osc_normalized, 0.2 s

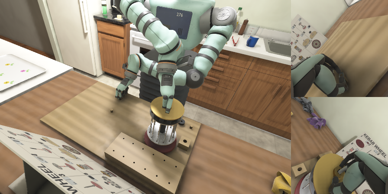R 527 187 191, -4 9 -99, 94 33 -1, 17, tips 14 18 91, 15 59 92, 5 38 53. L 396 -96 17, 0 -1 -100, -100 8 0, 4, tips 15 -26 90, 15 -50 91, 5 -37 54. Base. Camera 914 287 541, -71 -34 -62, -48 87 7

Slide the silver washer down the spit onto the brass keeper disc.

[0.001, -0.007, 0.051, 0.000, 0.000, 0.000, 0.32, -0.007, -0.033, -0.001, -0.006, 0.041, -0.001, 0.000, -0.007, 0.028, 0.000, 0.000, 0.000, 0.000, 0.000, 0.000, 1.00, 0.000, 0.000, 0.000, 0.000, 0.000, 0.000, 0.000, 0.000, 0.000, 0.000, 0.000, 0.000]
